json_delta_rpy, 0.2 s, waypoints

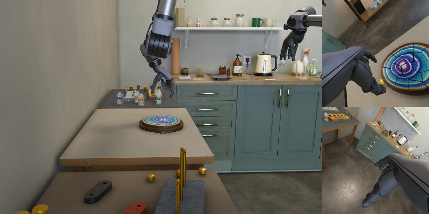R 344 -357 303, 0 0 -100, 100 0 0, 96, tips 15 -12 123, 26 105 124, 5 106 125, -16 106 122, -40 102 103. L 294 273 135, -1 20 -98, 0 98 20, 50, tips 15 -2 124, 24 -91 126, 5 -44 74, -11 -40 66, -27 -38 59. Base. Camera -1198 334 375, 98 -4 -20, -4 -100 0

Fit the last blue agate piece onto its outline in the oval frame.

{"done": true}
